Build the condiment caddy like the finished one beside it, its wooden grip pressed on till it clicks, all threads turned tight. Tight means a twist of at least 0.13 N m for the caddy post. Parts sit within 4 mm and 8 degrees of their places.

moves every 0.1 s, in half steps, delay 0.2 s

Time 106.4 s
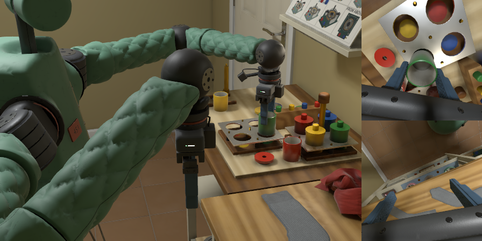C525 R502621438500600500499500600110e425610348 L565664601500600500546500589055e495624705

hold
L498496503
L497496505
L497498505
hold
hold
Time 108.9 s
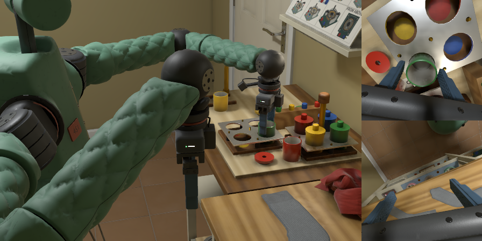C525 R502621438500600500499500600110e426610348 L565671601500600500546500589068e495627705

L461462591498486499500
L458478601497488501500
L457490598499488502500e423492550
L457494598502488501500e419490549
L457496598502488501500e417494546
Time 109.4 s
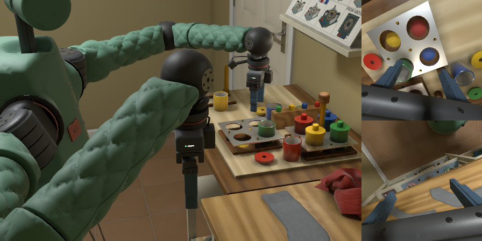C525 R502621438500600500499500600110e425610348 L557658621500600499537501593076e475622719

L456498600500488500500e410498544
L456498600500488500500e411494540
L456498600500488500500
L458498596500488500500
L460502597500488500500
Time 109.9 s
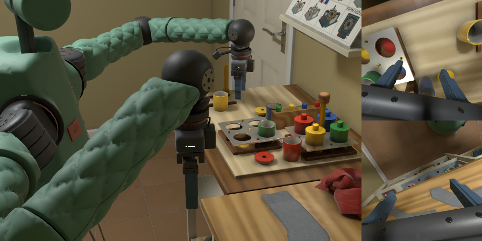C525 R502621438500600500499500600110e426610348 L547658644500600500527500596076e455620730

L459508595500488500500
L461512593502488501500
L468522572502490501500
L480530544500492500500
L490522520
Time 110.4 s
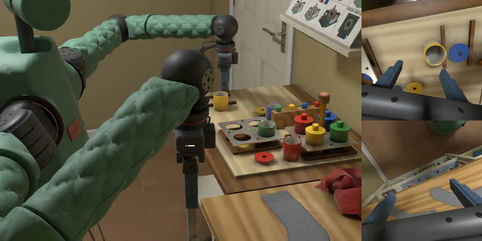C525 R502621438500600500499500600110e426610348 L535660672500600500516500599076e427619737

hold
hold
hold
L497498498
hold
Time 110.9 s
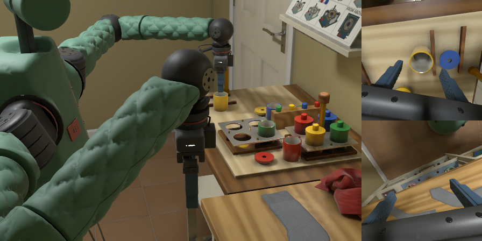C525 R502621438500600500499500600110e426610348 L534664676500600500513500599076e424619738

L497498498
L498498496
hold
hold
hold
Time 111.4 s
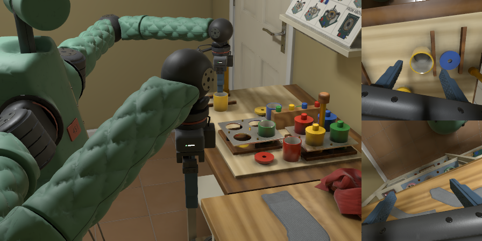C525 R502621438500600500499500600110e426610348 L534665675500600500513500599076e424619738

L498524499
L497550501
L496556500
L497542501
L498522499
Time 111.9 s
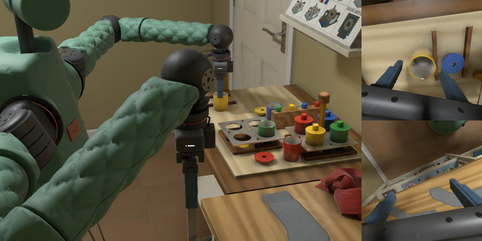C525 R502621438500600500499500600110e426610348 L534673675500600500513500599076e424620738

hold
hold
L498496499501500498475
hold
L497496501500500500500
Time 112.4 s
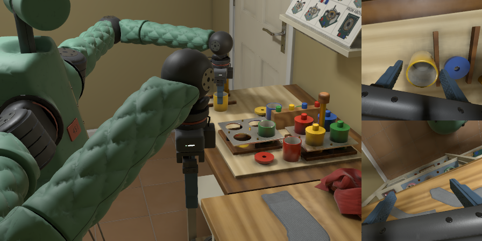C525 R502621438500600500499500600110e426610348 L534676675500600500513500599076e424621738

hold
hold
L498498499500500500494
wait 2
L500468484
L503440467
L509434435e559494491
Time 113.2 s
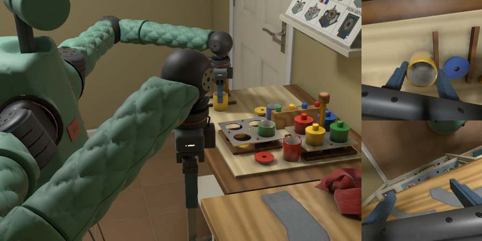C525 R502621438500600500499500600110e426610348 L533676675500600500513500599055e424621738

L511450408
L513460393
L513472393
L514478392
L513480389e602502466
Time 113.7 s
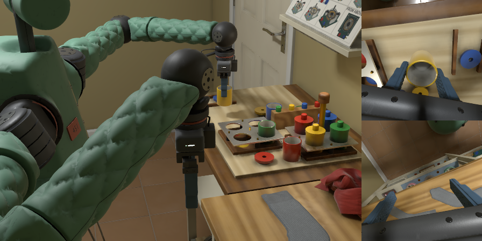C525 R502621438500600500499500600110e426609348 L537663655500600500513500599055e442621734

L512482391e604498460
L514482392e605500453
L513484389e605506449
L514486392e605504442
L513494393e599502440
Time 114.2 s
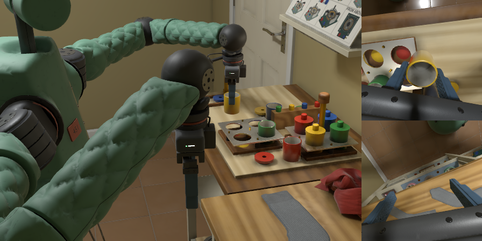C525 R502621438500600500499500600110e426610348 L541659628500600500513500599055e463621726

Re506498501 L513502396500500500500e595506436
L509516412e582514442
Re511506502 L507534439e554522457
L504526470
L498520492
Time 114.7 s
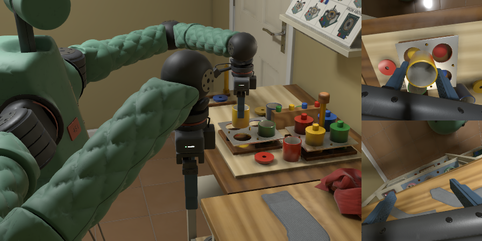C525 R502622438500600500499500600110e426611348 L545661599500600501513499599055e490623710

hold
hold
hold
hold
L499498502
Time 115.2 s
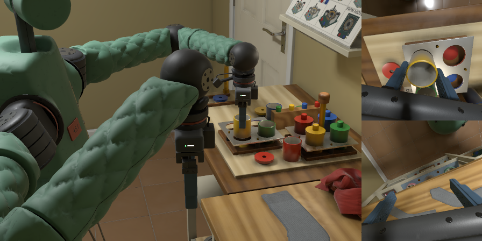C525 R502621438500600500499500600110e425609348 L545664596500600500513500599055e490624709

hold
L500498504
L499498506
L499496506
L498496503
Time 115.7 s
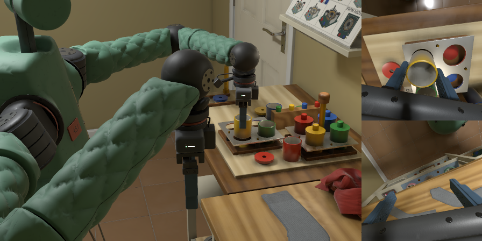C525 R502621438500600500499500600110e426609348 L545665596500600500513500599055e490624709

hold
hold
L499510502
L497522501
L497528501
L499526502
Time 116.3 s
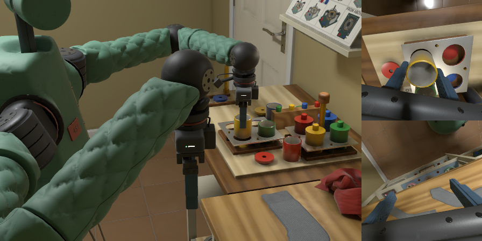C525 R502621438500600500499500600110e426610348 L545666597500600500513500599055e490625709

L499524502
L497518501500500500513
L497508501
hold
hold
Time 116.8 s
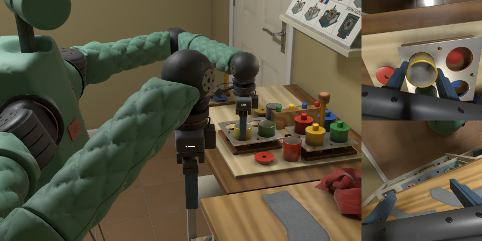C525 R502621438500600500499500600110e426610348 L545673596500600500513500599059e490628709

L498498503
hold
hold
hold
L497470501
L503442499
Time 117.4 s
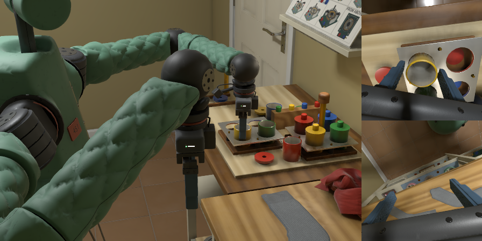C525 R502621438500600500499500600110e426609348 L545673597500600500513500599068e490628709

L524430487498496499500e531472476
Re509498501 L546438474500490500508e549472462
L567456463500488500500e560482447
Re504488500 L578474456500490500500
L580496457500490500500e561506437
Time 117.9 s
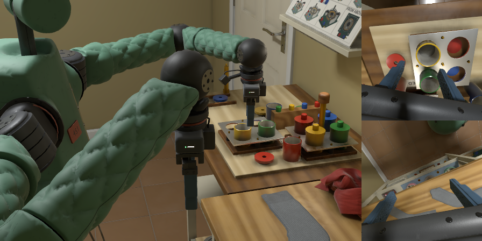C525 R502621438500600500499500600110e426610348 L555658591500600500508500600076e498621703

Re504490500 L583494454499490497500e559504433
L580510457500490500500
L576514459500490500500
L556524468499492497500
L532534482499494497500
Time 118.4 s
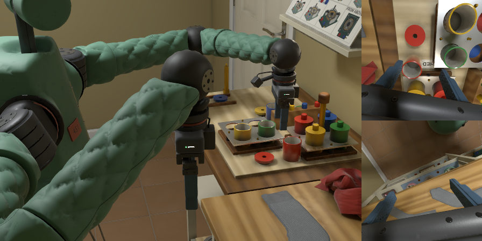C525 R502621438500600500499500600110e426610348 L574659581499600500500500600076e510621690

L509524496
hold
hold
hold
hold
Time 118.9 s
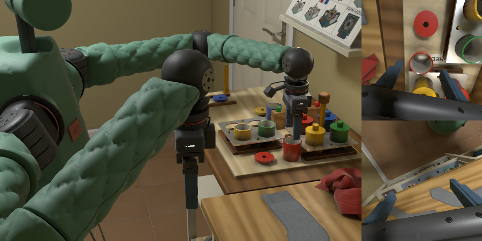C525 R502621438500600500499500600110e426610348 L580664577500600500496500600076e514624684

hold
L502526501
L502552501
L499558502e501528494
L499544502e504516493
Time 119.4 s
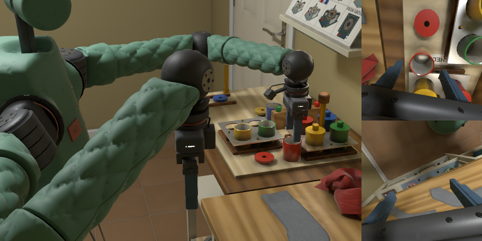C525 R502621438500600500499500600110e426610348 L581668577500600500496500600076e514625684

L497520501e504510493
L496506502
hold
hold
L499498502
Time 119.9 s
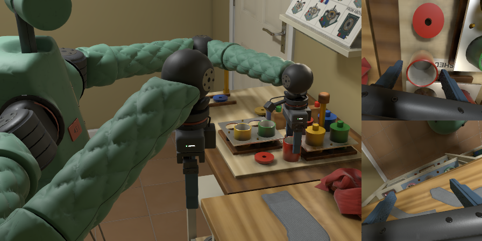C525 R502621438500600500499500600110e426609348 L581676577500600500496500600076e514629684

L499498502500500500475
hold
hold
hold
hold
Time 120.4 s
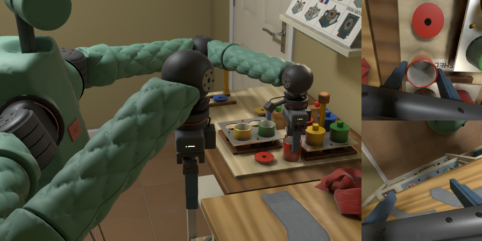C525 R502621438500600500499500600110e426610348 L581676577500600500496500600055e514629684

hold
L499498502500500500493
L499498502500500500504
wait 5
L496466502500502500500
L491434507500506500500
L481410516498512499500
L469410528498516499500
L454416545500520500500e475464534
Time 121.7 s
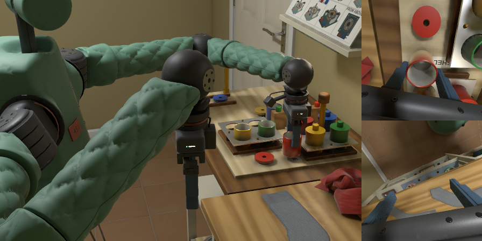C525 R502621438500600500499500600110e426610348 L580668577500600500499500600055e513625685

L443430559500520500500e464466544
L435450566500520500500
L430466570500520500500
L426478572500520500500
L424488576501520503500
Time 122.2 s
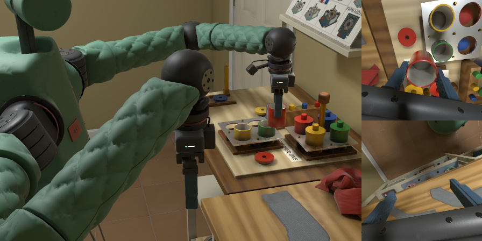C525 R502621438500600500499500600110e426610348 L567650591501600500517500599055e501618700

L424500576501522503500
L426510572500522500500
L432532567500522500500e421510558
L443550557500522500500
L460558539499518502500
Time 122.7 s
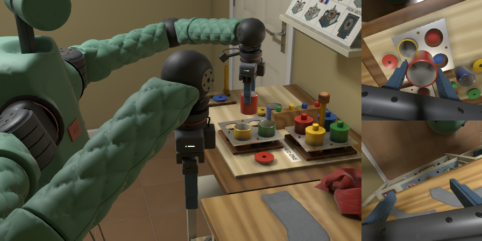C525 R502621438500600500499500600110e426610348 L547650610501600500536500593055e480619717

L479558520500512500500
L493542508
L497524501500502500500
L497508501
hold
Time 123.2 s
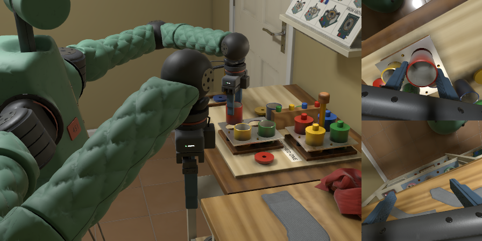C525 R502621438500600500499500600110e426609348 L541664616500600500546500589055e472624721

hold
hold
hold
hold
hold
L498498499
